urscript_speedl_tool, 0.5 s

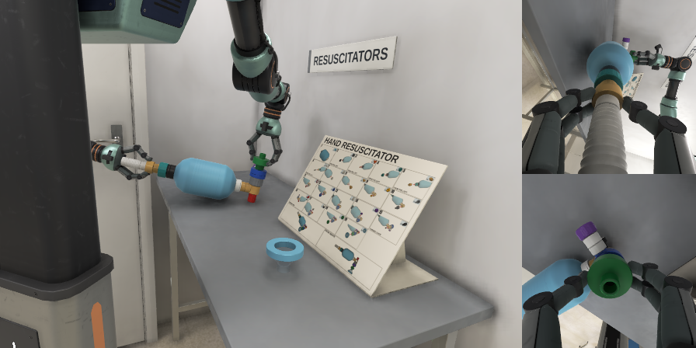R 12 238 1111, -18 98 0, 90 16 -41, 48, tips 0 -33 144, 12 32 146, -12 32 145. L -376 268 1066, 98 21 -5, 21 -97 11, 31, tips 0 24 144, 12 -25 146, -12 -24 145. Base. Camera 396, 1 25 97, 100 -4 0

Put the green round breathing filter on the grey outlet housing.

speedl(in_tool([0.001, 0.000, -0.038, 0.00, 0.00, 0.00]), a=5) # right
rq_move(189) # right
set_thumb([0.000, 0.000, 0.000]) # right
set_index([0.000, 0.000, 0.000]) # right
set_middle([0.000, 0.000, 0.000]) # right
speedl(in_tool([0.002, -0.001, 0.000, 0.00, 0.00, 0.00]), a=5) # left
rq_move(221) # left
set_thumb([0.000, 0.000, 0.000]) # left
set_index([0.000, 0.000, 0.000]) # left
set_middle([0.000, 0.000, 0.000]) # left
set_base([0.000, 0.000, 0.000])
